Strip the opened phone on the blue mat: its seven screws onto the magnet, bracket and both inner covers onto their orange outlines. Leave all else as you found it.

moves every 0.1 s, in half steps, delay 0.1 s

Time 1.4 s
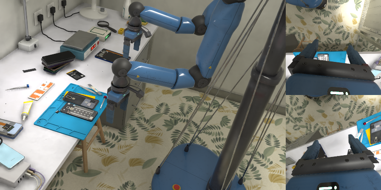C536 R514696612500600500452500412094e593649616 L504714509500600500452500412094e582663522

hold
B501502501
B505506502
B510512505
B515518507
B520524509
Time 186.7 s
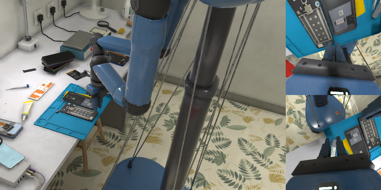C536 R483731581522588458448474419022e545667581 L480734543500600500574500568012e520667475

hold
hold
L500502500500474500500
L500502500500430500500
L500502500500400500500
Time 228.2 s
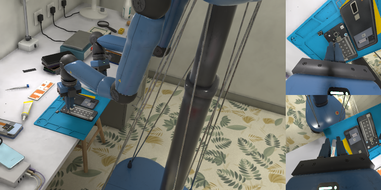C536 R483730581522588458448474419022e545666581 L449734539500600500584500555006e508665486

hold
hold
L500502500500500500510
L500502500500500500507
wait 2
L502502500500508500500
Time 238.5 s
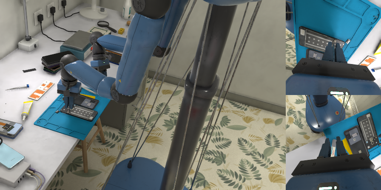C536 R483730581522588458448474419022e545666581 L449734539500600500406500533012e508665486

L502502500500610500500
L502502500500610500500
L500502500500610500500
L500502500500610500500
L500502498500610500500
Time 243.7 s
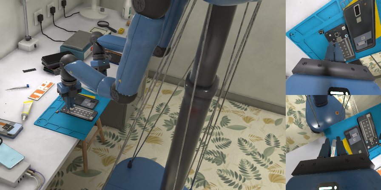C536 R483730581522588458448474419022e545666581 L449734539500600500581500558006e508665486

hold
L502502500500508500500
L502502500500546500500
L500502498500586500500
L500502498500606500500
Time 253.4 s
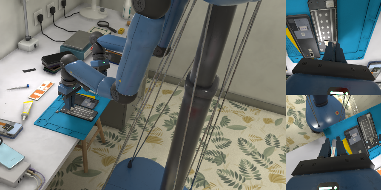C536 R483730581522588458448474419022e545666581 L449734539500600500439500421012e508665486

L500502500500610500500
L500502500500610500500
L502502500500610500500
L502502500500610500500
L500502498500610500500
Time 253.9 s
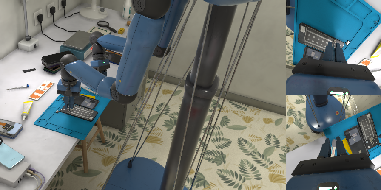C536 R483730581522588458448474419022e545666581 L449734539500600500401500513012e508665486

L500502498500610500500
L500502500500610500500
L502502500500610500500
L502502500500610500500
L500502500500610500500
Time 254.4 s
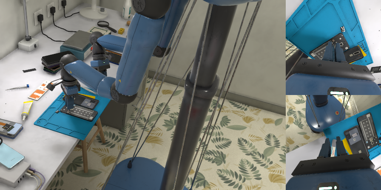C536 R483730581522588458448474419022e545666581 L449734539500600500472500596012e508665486

L500502500500608500500
L500502498500602500500
L500502498500564500500
L502502500500522500500
L502502500
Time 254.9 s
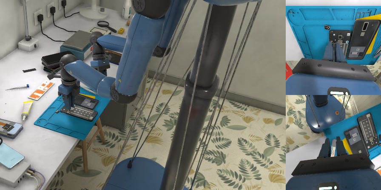C536 R483730581522588458448474419022e545666581 L449734539500600500548500588012e508665486

L500502500500500500487
L500502500500498500500
hold
hold
L502502500500492500500
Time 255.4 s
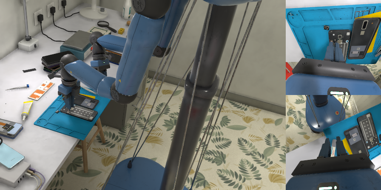C536 R483730581522588458448474419022e545666581 L449734539500600500550500587007e508665486

L502502500500452500500
L500502500500412500500
L500502500500394500500
L502502500500388500500
L502502500500386500500
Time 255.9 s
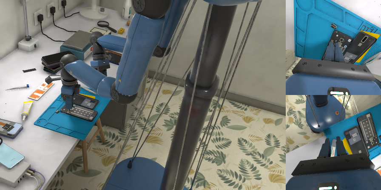C536 R483730581522588458448474419022e545666581 L449734539500600500498500600006e508665486

L502502500500388500500
L502502500502388500500
L500502500502388500500
L500502500500388498500
L500502500500388498500
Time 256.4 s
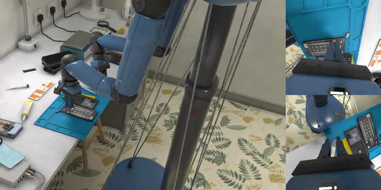C536 R483730581522588458448474419022e545666581 L449734539499600500412499548006e509665485

L500502500500388500500
L500502500500388500500
L500502500500388500500
L500502500500388500500
L500502500500388500500
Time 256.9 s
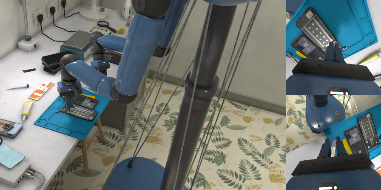C536 R483730581522588458448474419022e545666581 L449734539500600500415500448006e508665486

L500502500500388500500
L500502500500388500500
L500502500500388500500
L500502500500388500500
L500502500500388500500
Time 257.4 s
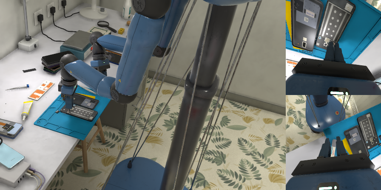C536 R483730581522588458448474419022e545666581 L449734539500600500512500401006e508665486

L500502498500388500500
L502502498500388500500
L502502498500390500500
L500502498500390500500
L500502500500388500500
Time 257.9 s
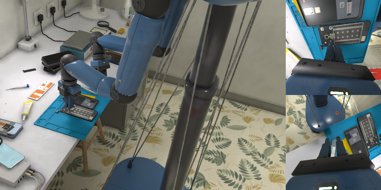C536 R483730581522588458448474419022e545666581 L449734539500600500588500452006e508665486

L500502500498388500500
L502502500498390500500
L502502500500398500500
L502502498500436500500
L500502498500478500500
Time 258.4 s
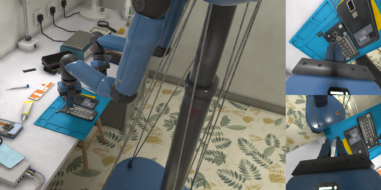C536 R483730581522588458448474419022e545666581 L449734539500600500587500550006e508665486

hold
hold
hold
L500500500
hold
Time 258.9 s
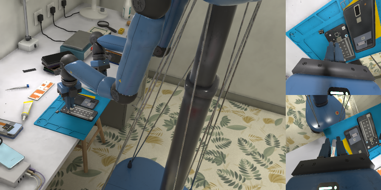C536 R483730581522588458448474419022e545666581 L449734539500600500581500558006e508665486

L500498500
hold
hold
hold
hold
L500500500
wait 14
R500498500 L500498500
R500492500e500492500 L500492500e500492500
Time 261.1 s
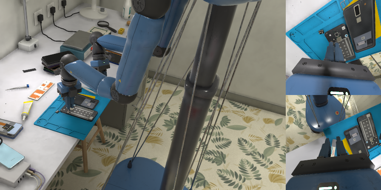C536 R483730581522588458448474419022e545666581 L449734539500600500581500558006e508665486

R500488500e500488500 L500488500e500488500
hold
hold
hold
hold
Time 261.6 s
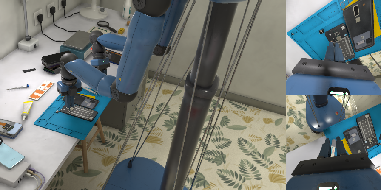C536 R483728581522588458448474419022e545664581 L449732539500600500581500558006e508663486

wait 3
R500502500 L502502500
R500506500e502506500 L502506500e500506500
R500508500e502510500 L500508500e500510500
L500506500
L500500500
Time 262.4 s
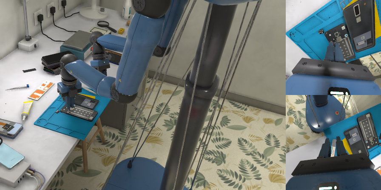C536 R483730581522588458448474419022e545665581 L449734539500600500581500558006e508664486

hold
hold
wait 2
R500502500
L500502500
hold
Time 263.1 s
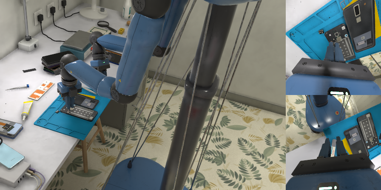C536 R483730581522588458448474419022e545665581 L449733539500600500581500558006e508664486

L500500500
hold
hold
hold
hold
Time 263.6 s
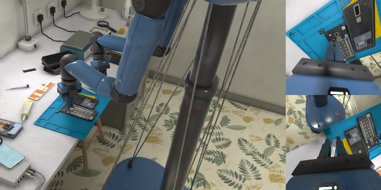C536 R483730581522588458448474419022e545665581 L449734539500600500581500558006e508664486

hold
hold
hold
hold
hold
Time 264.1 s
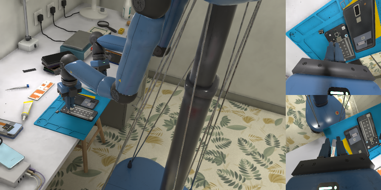C536 R483730581522588458448474419022e545665581 L449734539500600500581500558006e508664486

hold
hold
hold
hold
hold
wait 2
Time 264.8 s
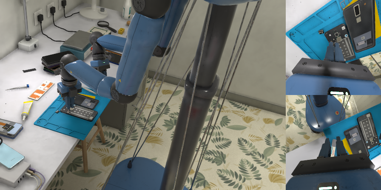C536 R483730581522588458448474419022e545665581 L449734539500600500581500558006e508664486

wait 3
R500496500 L500498500
R500492500e502494500 L500492500e500494500
R502490500e502490500 L500488500e500490500
hold
R500498500
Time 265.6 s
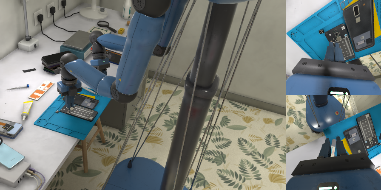C536 R483728581522588458448474419022e545664581 L449732539500600500581500558006e508663486

hold
hold
hold
L482496497
L461492492
L453494493
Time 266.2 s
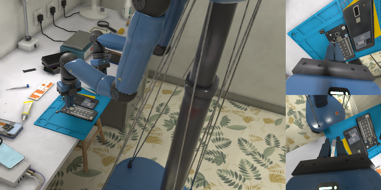C536 R483728581522588458448474419022e545664581 L447732538500600500581500558006e506663487

L456498495500502500500
L466502496
L480504497
hold
hold
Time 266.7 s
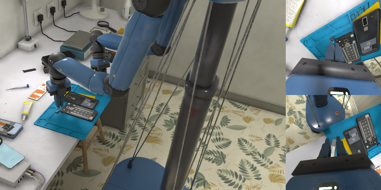C536 R483728581522588458448474419022e545664581 L438732537500600500582500557006e501661490

hold
L496502496
L492504494
L492504496
L494506498
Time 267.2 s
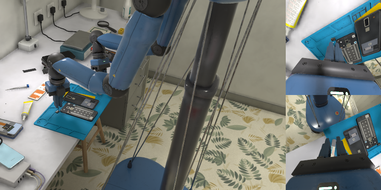C536 R483728581522588458448474419022e545664581 L437732536500600500582500557006e500661490

L498506498
L500506498
hold
L500504500
hold
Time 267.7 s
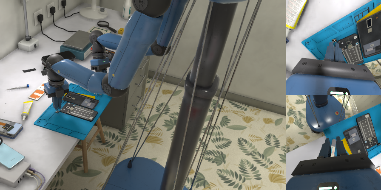C536 R483728581522588458448474419022e545664581 L436734536500600500582500557006e500661490

L500502500
hold
hold
hold
hold
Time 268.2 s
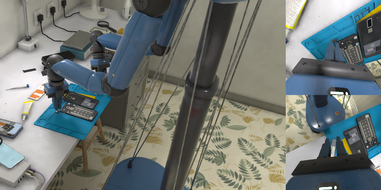C536 R483728581522588458448474419022e545664581 L436734536500600500582500557006e500661490

L500502500
hold
hold
L500500500
L500498500
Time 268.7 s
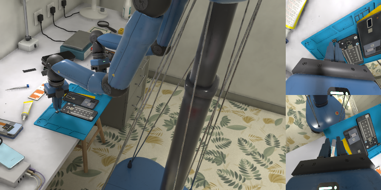C536 R483728581522588458448474419022e545664581 L436734536500600500582500557006e500661490

L500494500
L500492500
L504490502
L506488504
L508492504
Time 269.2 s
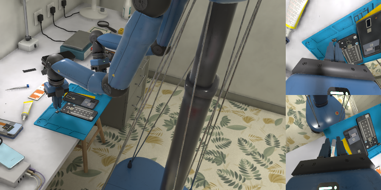C536 R483728581522588458448474419022e545664581 L436733536500600500582500557006e500661490

L508496502
hold
hold
L500500502
hold
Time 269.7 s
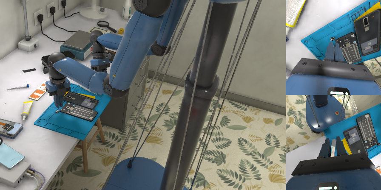C536 R483728581522588458448474419022e545664581 L438732537500600500582500557006e501661489

hold
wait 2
L500498500500504500500
L502492500500526500500
L502488500500552500500
L502492502500578500500
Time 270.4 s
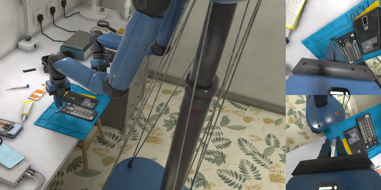C536 R483728581522588458448474419022e545664581 L438731537500600500586500550006e501661489

L502496502500596500500
L500498502500604500500
L500500502500606500500
L502500502500606500500
L502498502500608500500
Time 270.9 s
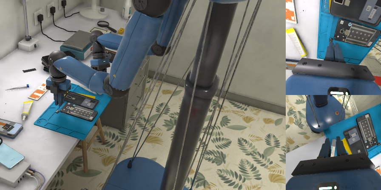C536 R483728581522588458448474419022e545664581 L438730538500600500594500465006e501661490

L502498502500608500500
L502500502500606500500
L502500502500606500500
L500500502500606500500
L500500502500606500500
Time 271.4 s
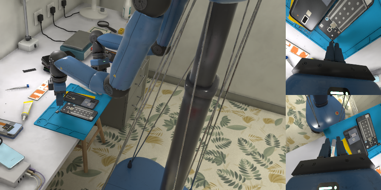C536 R483728581522588458448474419022e545664581 L438730538500600500520500402006e501662490

L502500502500606500500
L502502502500606500500
L502502502498606500500
L502500502498606500500
L502500502500608500500
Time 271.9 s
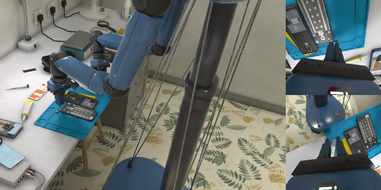C536 R483728581522588458448474419022e545664581 L439731539500600500427500431006e501661490

L500500502500608500500
L500500502500606500500
L502500502500606500500
L502502502500606500500
L502502502500606500500
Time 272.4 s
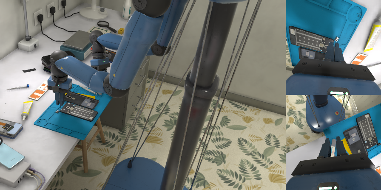C536 R483728581522588458448474419022e545664581 L439731539500600500403500526006e501661490

L502500504500608500500
L502500504500608500500
L500502502500606500500
L500502502500602500500
L502502502500598500500
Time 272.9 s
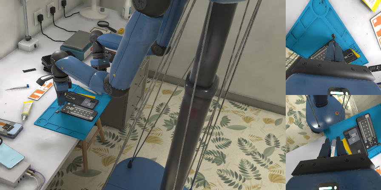C536 R483728581522588458448474419022e545664581 L439731540500600500480500598006e501661490

L502502502500584500500
L502502500500566500500
L500504500500544500500
L500508500500526500500
L500506500500512500500
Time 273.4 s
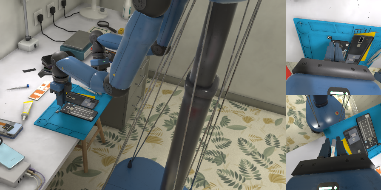C536 R483728581522588458448474419022e545664581 L440732540500600500540500592006e501661491

hold
hold
L500500500
L500502500
L500504502
L500504500
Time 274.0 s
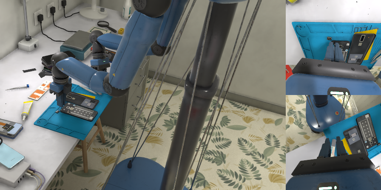C536 R483728581522588458448474419022e545664581 L440733540500600500545500590006e501661491

L500502500
L500502500
hold
hold
hold
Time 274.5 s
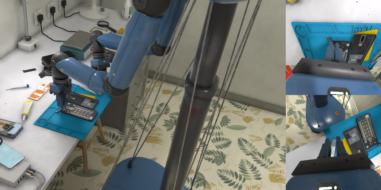C536 R483728581522588458448474419022e545664581 L440734541500600500544500590006e501661491

L500502500502454500500
L500502500502408500500
L500502500500392500500
L502500500500390500500
L502500500500390500500
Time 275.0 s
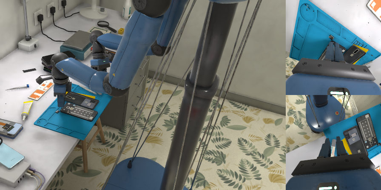C536 R483728581522588458448474419022e545664581 L440734541499600500471500596006e501661491

L500500500500390500500
L500500500500390498500
L500500500500392500500
L500500500500390500500
L500500500500390500500
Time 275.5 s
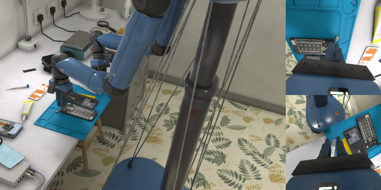C536 R483728581522588458448474419022e545664581 L440734541500600500406500533006e501661491

L500500500500390500500
L500500500500390500500
L500500500500390500500
L500500500500390500500
L500500500500390500500
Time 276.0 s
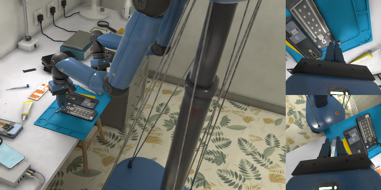C536 R483728581522588458448474419022e545664581 L440734541500600499424500435006e501661491

L500500500500390500500
L500500500500390500500
L500500500500390500500
L500500500500390502500
L500500500500390502500
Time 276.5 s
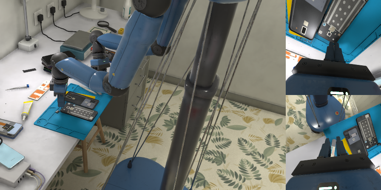C536 R483728581522588458448474419022e545664581 L440734541501600500518500402006e500661491

L500500500500390500500
L500500500500390500500
L500500498500392500500
L500500498500392500500
L500500500500390500500
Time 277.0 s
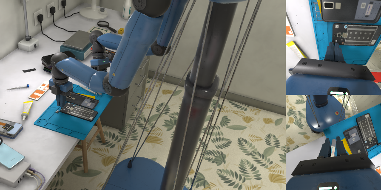C536 R483728581522588458448474419022e545664581 L440734541500600500597500476006e501661491

L500500500500390500500
L500500500500390500500
L500500500500398500500
L502500500500436500500
hold
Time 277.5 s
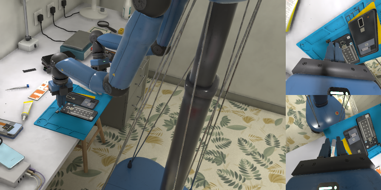C536 R483728581522588458448474419022e545664581 L440734541500600501581499559006e501661491

hold
L500500500500500500500
hold
L500500500500500500510
L500500500500500500506
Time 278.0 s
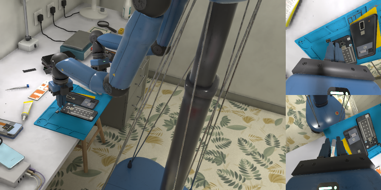C536 R483728581522588458448474419022e545664581 L440734541500600501578500562006e501661491

hold
hold
L500500500500508500500
L500502500500546500500
L500502500500586500500
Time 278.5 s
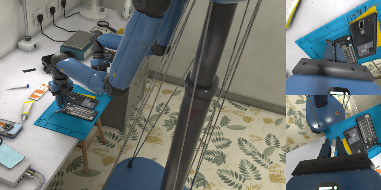C536 R483728581522588458448474419022e545664581 L440734541500600500583500556012e501661491

L502502500500606500500
L502502500500610500500
L500502500500610500500
L500502498500610500500
L500502498500610500500
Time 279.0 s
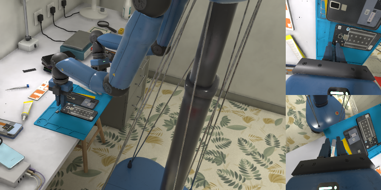C536 R483728581522588458448474419022e545664581 L440734541500600500592500461012e501661491

L500502500500610500500
L500502500500612500500
L500502500500612500500
L502502500500610500500
L502502500500610500500
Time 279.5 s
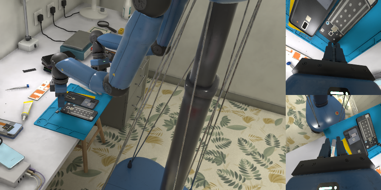C536 R483728581522588458448474419022e545664581 L440734541500600500512500401012e501661491

L500502498498610500500
L500502498498610500500
L500502500500610500500
L500502500500610500500
L500502500500610500500
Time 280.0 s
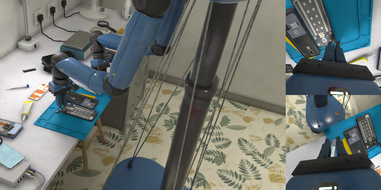C536 R483728581522588458448474419022e545664581 L440734541500600500421500439012e501661491

L500502500500610500500
L500502498500610500500
L500502498500610500500
L500502500500610500500
L500502500500610500500
